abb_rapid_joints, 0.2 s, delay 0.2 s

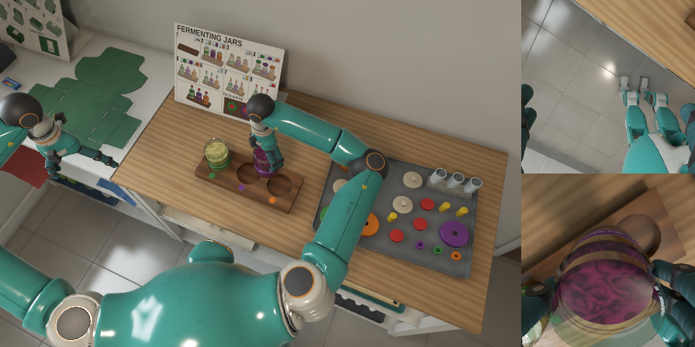R joints 85 60 -56 102 -86 102 31, 459 -198 170, -1 -1 -100, -88 -48 1, 75, tips 0 -48 145, 12 44 147, -12 44 147. L joints 113 80 -69 102 -63 108 -38, 397 272 341, 0 0 -100, 0 -100 0, 126, tips 0 75 145, 12 -74 147, -12 -74 147. Torso joints 480. Base. Camera -73 -181 1088, 46 1 -89, -11 -99 -7
T_ROB_R: MoveAbsJ [84.6,60.2,-55.8,101.6,-86.1,102.2,31.2], vmax, fine, tool0;
T_ROB_R: g_MoveTo 75.1;
T_ROB_R: Set_thumb [0.0,-48.0,145.3];
T_ROB_R: Set_index [11.5,44.2,146.6];
T_ROB_R: Set_middle [-11.5,44.2,146.6];
T_ROB_L: MoveAbsJ [113.0,80.4,-69.0,101.9,-62.6,108.5,-37.8], vmax, fine, tool0;
T_ROB_L: g_MoveTo 126.1;
T_ROB_L: Set_thumb [0.0,75.1,145.5];
T_ROB_L: Set_index [11.5,-74.0,146.6];
T_ROB_L: Set_middle [-11.5,-74.0,146.6];
Set_torso [480.1];
Set_base [0.0,0.0,0.0];

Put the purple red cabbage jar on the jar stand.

T_ROB_R: MoveAbsJ [86.7,49.7,-59.0,94.8,-90.1,100.7,33.4], vmax, fine, tool0;
T_ROB_R: g_MoveTo 60.2;
T_ROB_R: Set_thumb [0.0,-7.7,136.5];
T_ROB_R: Set_index [11.5,12.6,140.6];
T_ROB_R: Set_middle [-11.5,11.6,140.6];
T_ROB_L: MoveAbsJ [112.9,80.4,-69.0,102.0,-62.6,108.4,-37.7], vmax, fine, tool0;
Set_base [-0.1,0.0,0.0];
